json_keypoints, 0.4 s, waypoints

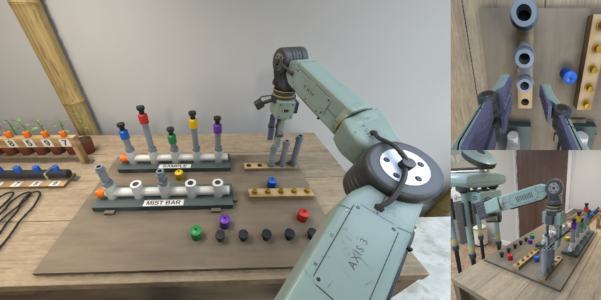R 790 -172 148, 0 0 -100, -100 -2 0, 35. Base. Head 0 35. Camera 244 0 488, 82 0 -58, 0 -100 0
{"arm": {"points": [790.1, -171.5, 268.0, 817.5, -170.9, 147.9, 762.4, -172.2, 148.0]}, "base": [0.0, 0.0, 0.000], "head": [0.003, 0.618]}

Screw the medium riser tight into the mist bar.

{"arm": {"points": [791.2, -171.9, 246.0, 818.6, -171.3, 125.9, 763.5, -172.6, 126.0]}, "base": [-0.1, 0.0, 0.000], "head": [0.004, 0.616]}
